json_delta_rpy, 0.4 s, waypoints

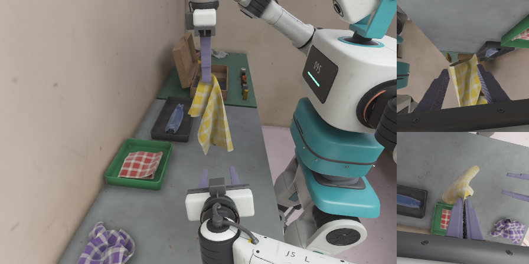R 444 42 392, -8 -1 -100, -7 100 -1, 3. L 384 206 195, 1 -93 -38, 97 9 -21, 59. Base. Camera 408 623 624, 7 -81 -58, -99 -12 4

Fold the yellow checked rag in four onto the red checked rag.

{"right": {"position": {"x": 1.4, "y": 0.1, "z": 0.0}, "rotation": {"roll": -0.1, "pitch": 0.1, "yaw": 3.4}, "grip": 0.04}, "left": {"position": {"x": -0.2, "y": 0.0, "z": -0.3}, "rotation": {"roll": 0.3, "pitch": -0.8, "yaw": -0.6}}, "base": {"forward": -0.2, "left": -0.1, "turn_left": 0.0}}
